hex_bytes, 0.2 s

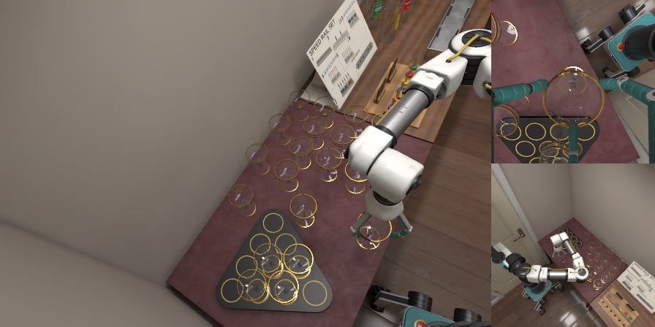R 180 846 289, 0 100 0, -6 0 -100, 82, tips 0 -47 199, 41 24 199, -41 24 199. Base. Camera 1069, -17 83 53, 98 20 0

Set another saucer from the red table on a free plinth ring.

68B9CC8298008008009DD800800800800800800800800800800800800
